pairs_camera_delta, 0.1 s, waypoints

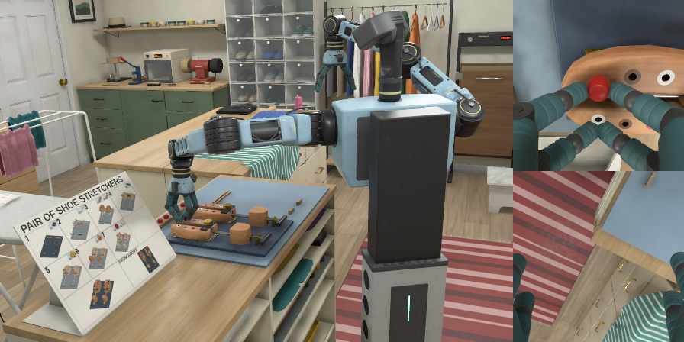R 287 -308 1901, 4 95 32, -100 7 -7, 112, tips 19 -66 131, 19 66 131, -19 66 131, -19 -66 131. L -241 148 1676, -1 98 19, 92 8 -38, 14, tips 18 15 131, 19 -15 131, -19 -7 128, -19 6 128. Base. Camera 1605, -5 -95 -31

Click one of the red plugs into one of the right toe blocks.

R: position x=+0 y=+0 z=+1 rotation rx=-0.6 ry=+0.2 rz=-0.5 index index_x=+0 index_y=+0 index_z=+0 middle middle_x=+0 middle_y=+0 middle_z=+0 ring ring_x=+0 ring_y=+0 ring_z=+0 | L: position x=+0 y=+0 z=+0 rotation rx=+0.1 ry=-0.4 rz=-0.2 grip=-14 thumb thumb_x=+0 thumb_y=-4 thumb_z=-2 index index_x=+0 index_y=+7 index_z=-2 middle middle_x=+0 middle_y=+2 middle_z=-1 ring ring_x=+0 ring_y=-2 ring_z=-1 | base forward=+0 left=+0 turn_left=+0.0
